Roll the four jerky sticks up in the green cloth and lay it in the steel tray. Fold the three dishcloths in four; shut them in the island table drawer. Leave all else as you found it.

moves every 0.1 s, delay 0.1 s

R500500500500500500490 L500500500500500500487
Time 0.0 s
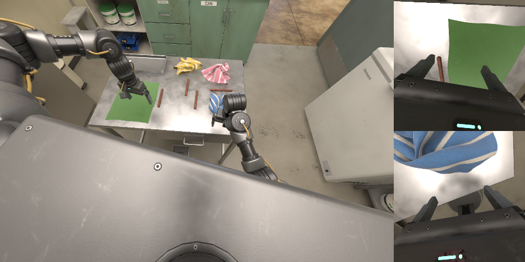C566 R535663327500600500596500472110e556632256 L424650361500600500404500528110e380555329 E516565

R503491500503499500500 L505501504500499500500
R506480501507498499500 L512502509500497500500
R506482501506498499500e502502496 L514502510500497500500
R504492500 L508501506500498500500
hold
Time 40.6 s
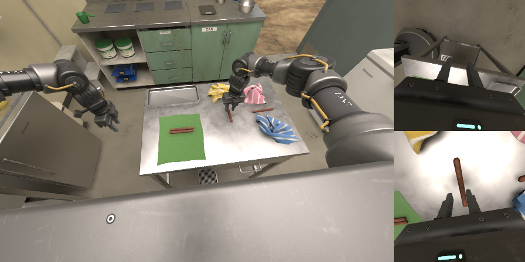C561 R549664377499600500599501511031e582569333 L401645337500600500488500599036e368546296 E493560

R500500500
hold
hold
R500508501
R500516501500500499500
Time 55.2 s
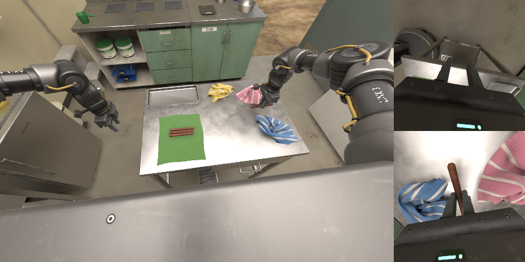C561 R592658379500600500484500599015e604557328 L401646337500600500488500599036e368546296 E493560

R463498489
R459498489500501500500
R456499488
R454499487
R452499486
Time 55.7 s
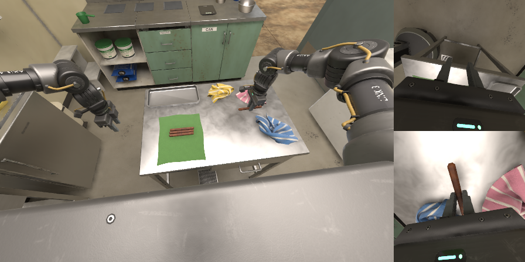C561 R572658374500600500485500599015e599557330 L401646337500600500488500599036e368546296 E493560

R450499485500501501500
R449499485e474501510
R448499484499501500500
R446499484
R445500484500501500500
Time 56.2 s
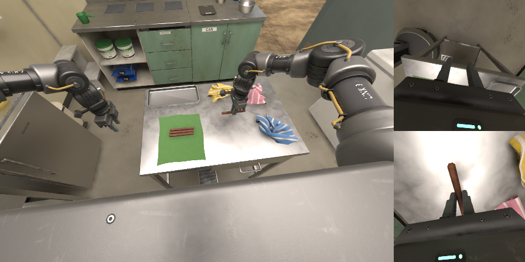C561 R546657366500600500487500599015e586559334 L401646337500600500488500599036e368547296 E493560

R446499485
R447499485
R447499484
R449500484500501500500e457503503
R450500485
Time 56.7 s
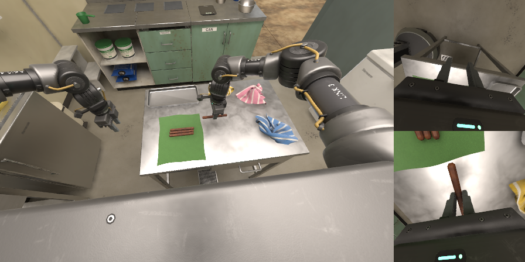C561 R519657359500600500487500599015e566561336 L401646337500600500488500599036e368547296 E493560

R452499487500501500500
R453499487
R457500487
R458501487500501500500
R459507487
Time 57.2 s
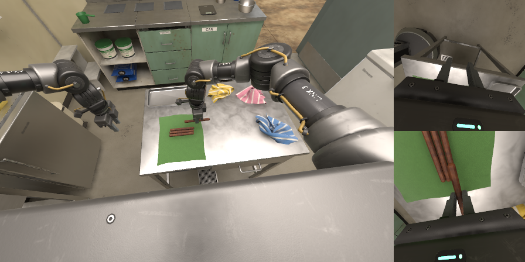C561 R495657352500600500489500599015e545563335 L401645337500600500488500599036e368546296 E493560

R459514487
R464521489
R473522492
R485519495
R495513498
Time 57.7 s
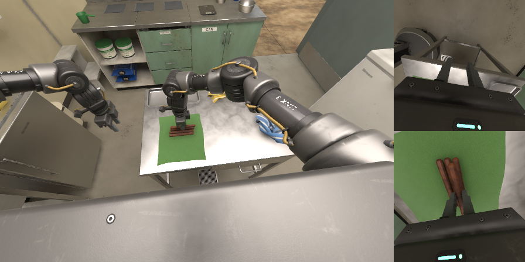C561 R478665347501600500490500599015e528570328 L401646337500600500488500599036e368546296 E493560

R500508500
R501506500500500501509
hold
R500501500500500500500
hold
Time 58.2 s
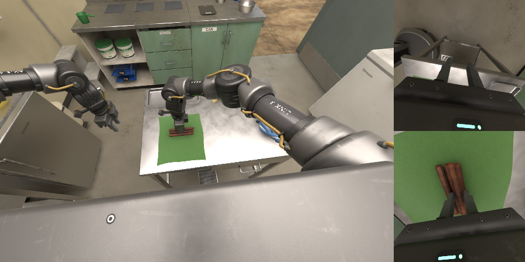C561 R477669347500600500490500599024e527572327 L401645337500600500488500599036e368546296 E493560

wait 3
R501500500
hold
R501499500
hold
hold
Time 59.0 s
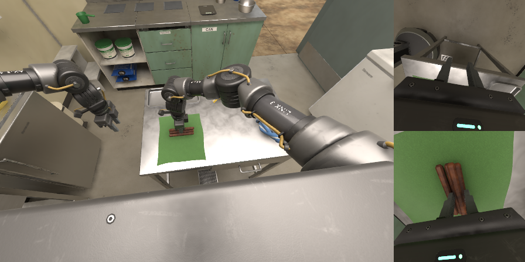C561 R477669347500600500490500599024e528572327 L401645337500600500488500599036e368546296 E493560

hold
R500491500 L513501505
R500483500 L526502510500501500500
R501482500e503484506 L533502513
R503487501500500500503e504489504 L533503514500501500500
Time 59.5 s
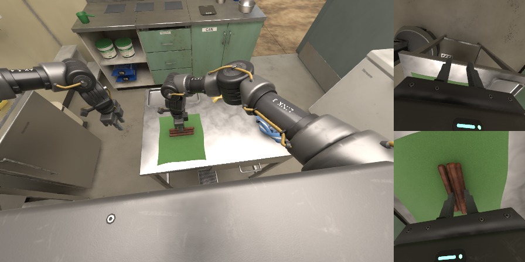C561 R477664347500600500490500599024e529568329 L409646341500600500489500599036e374547301 E493560

R504493503e503494503 L534505515
R505497506500500500504 L535506516
R508499512 L536508517
R512500516 L537509519
R516500520 L537511519
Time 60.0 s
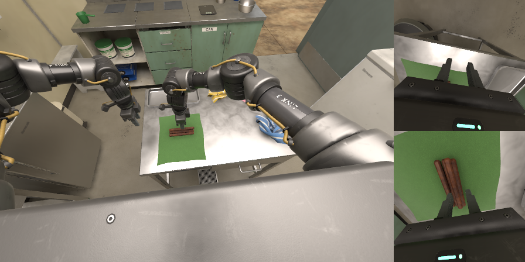C561 R481662351500600500490500599030e531566330 L427649349500600500489500599036e389551311 E493560

R517500522500500500505 L536512519
R517500523 L534513518e538509515
R515500522500500500503 L532514517
R513499520 L528515516
R511500517 L526518515
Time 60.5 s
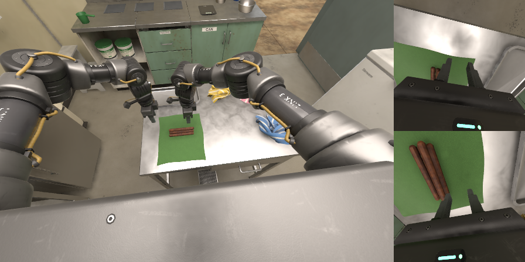C561 R489662362500600499490501599038e534566331 L444657358500600499489501599036e408557318 E493560

R508505514 L522519514
R505512511 L519523512501500500503
R504520509501500500500 L515526510
R503524508 L512527509
R502517505 L507518505
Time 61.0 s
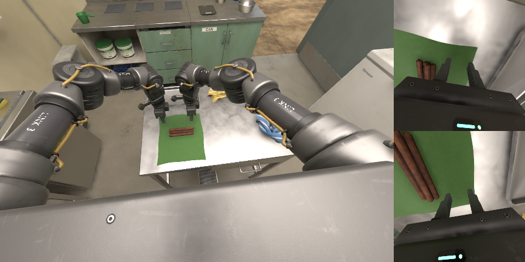C561 R492669368500600500490500599038e529571328 L453669364500600500489500599039e424567320 E493560

L503507502
hold
hold
hold
hold
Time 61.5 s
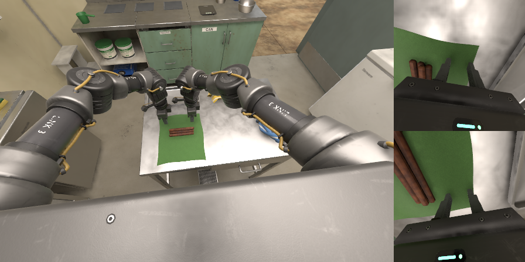C561 R492670368500600500490500599038e528573327 L453670364500600500489500599039e426569320 E493560

hold
R500502501 L500502501
R499504501 L500504501
R499505501 L500506501
R500504502 L500505501
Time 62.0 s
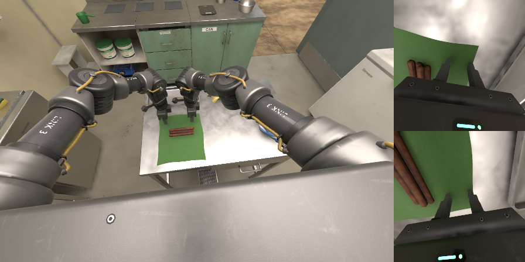C561 R492672369500600500490500599038e526574326 L453672365500600500489500599039e427570319 E493560

R500503502
hold
hold
L500500500
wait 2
L500501500
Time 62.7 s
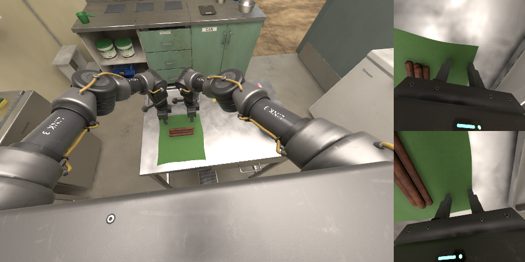C561 R492673369500600500490500599038e525575325 L453673365500600500489500599039e427571319 E493560

R500501500 L500502499500500500497
R500502500 L500503499
R500503500
R500504500 L500503500
hold
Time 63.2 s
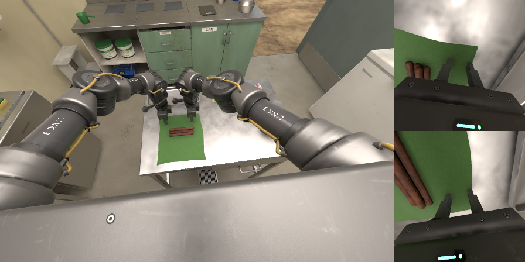C561 R491673370500600501490499599038e524576325 L453673365500600501489499599036e428571320 E493560

hold
L500504500
R500503499500500500494 L500504500499500500497
R500503498 L500503498
R501503497500500500490 L500503497500500500490
R501503497 L500504497
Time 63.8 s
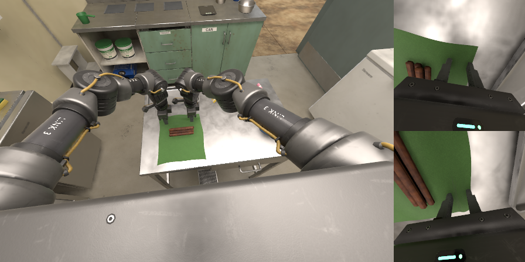C561 R492673369500600501490499599026e525575326 L453673365500600500489500599026e427571320 E493560

R501503497499500500496 L500503497500500500496
R500503497 L500503496
R500503496500500500494 L500503496499500500494
R500503496 L500503496
R501503496500499500495 L501503497500500500495
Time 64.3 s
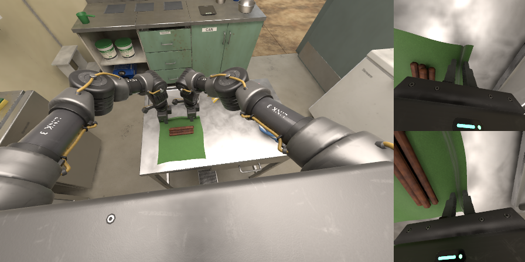C561 R492673368500600501490499599016e528574327 L454673363500600500490500599016e426571320 E493560

R501503497 L501503497
R501503497499500500497 L500504497499500500497
R501503496 L500503496
R501503496499500500495 L500503496499500500495
R501503496 L500504496
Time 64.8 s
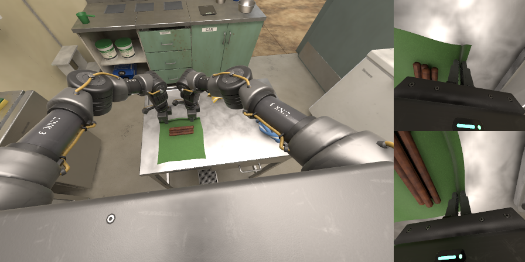C561 R492673366500600500489500599002e530574328 L454673362500600500490500599002e424571319 E493560

R500503497500500500500 L499504497
hold
hold
L500503499
hold
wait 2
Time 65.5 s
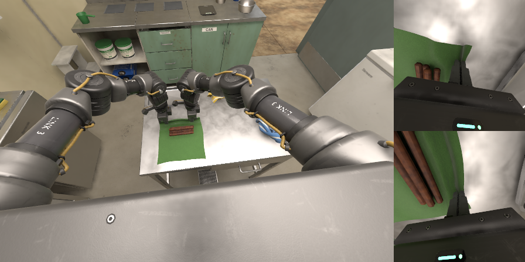C561 R492673365500600501489499599002e531574328 L454673361500600500490500599002e424571319 E493560

Le498507497
Le497512496
Le497514495
L499503500500500500500e498514496
R501502499501500500500 L499501499502500501500e493511496
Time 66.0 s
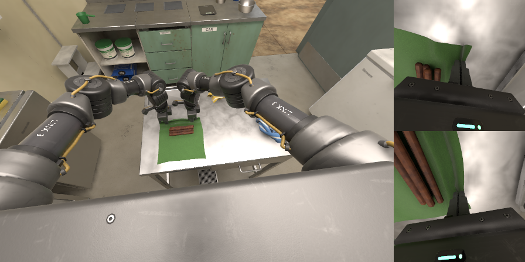C561 R492673365500600501489499599002e531574328 L454673361500600500490500599002e422575318 E493560

R501498499505500500500 L499497499505500501500
R501493498508500501500 L500493498508500501500
R500489497510500501500 L500489498510500501500
R501488496510500501500 L501489496510500501500
R501489495510500501500 L501489495510499501500
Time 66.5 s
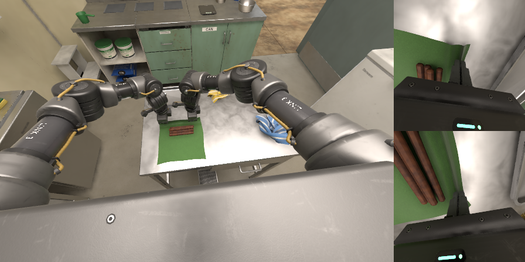C561 R492669364499599514489486598002e541571332 L454669360498599513490487599002e412575316 E493560

R501491494510500501500 L501490494511499501500
R500491493511500501500 L500491493512500501500
R501490491512500502500 L501491491512501501500
R501490489513500502500 L501491489513500501500
R502491488513500502500 L501491488513500502500
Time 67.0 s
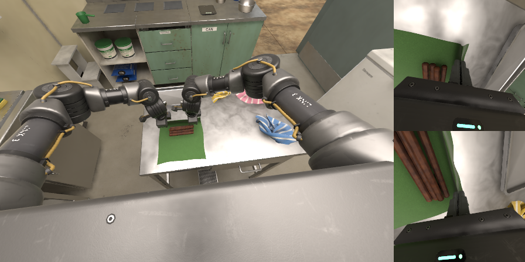C561 R493664360496594533490466594002e549569334 L454664356496594534490466594002e404575313 E493560

R502493488513500501500 L502493488513500502500
R502496489513500501500 L502495488513500501500
R501498489512500501500 L501498489512500501500
R501499488512500501500 L501499488512500501500
R502500488512500501500 L501500488512500502500e502508498
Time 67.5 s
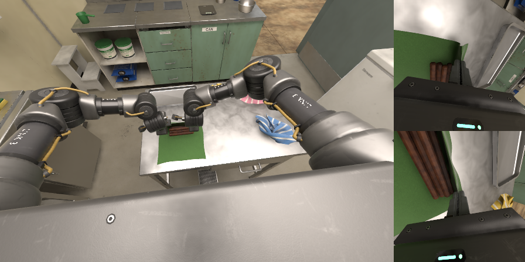C561 R493662354494585553491447584002e548571333 L455662350495584553491446584002e401578311 E493560

R502500488512500501500 L501500488511500502500
R502500489511500501500 L502500489511500502500
R502501489511500501500e483511493 L501501489511500502500
R501502490511500501500e478511491 L501502490511500501500
R500504489510500500500e471508490 L500503490510500501500
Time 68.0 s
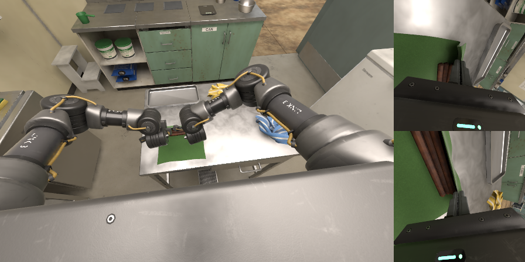C561 R494662348492572569492431572002e541576330 L456662344493572569492431572002e402584309 E493560

R500505489510500500500e461503487 L500504490510500501500
R500507488509500501500e447494482 L501505491510500501500
R501507489509501501500e434489474 L501506491510500501500
R502503495508501501500e442488474 L501505493508500501500
R501498500505501500500e469493484
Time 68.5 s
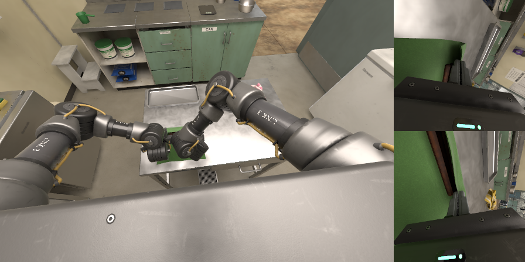C561 R494665343491560579493420560002e516574321 L456664340492560580494420560002e406590308 E493560

hold
hold
hold
hold
hold
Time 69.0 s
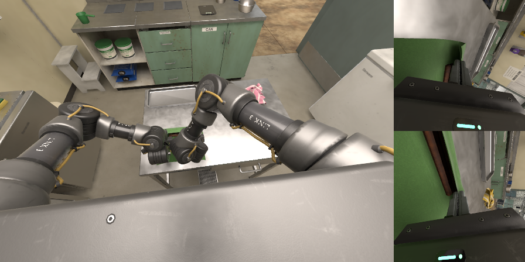C561 R494665343491559580493420559002e514574319 L456665340492559580494419559002e407590308 E493560

L500500499
hold
hold
hold
hold
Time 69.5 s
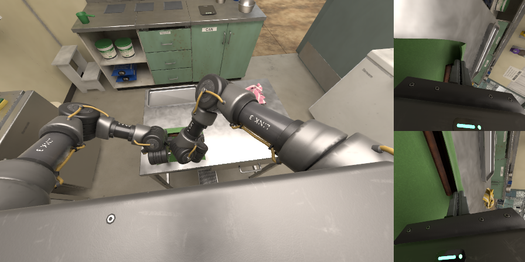C561 R494665344491559580493420559002e514574320 L456665339492559580494420559002e407590308 E493560

R500501496499500500500 L500501496499500500500
R501502493497500500500 L501501492497499500500
R502502491496500500500 L502502490496499500500
R501501491495500500500e508499505 L501502491495500500500
R500502493495501499500e511501507 L501500494496500499500
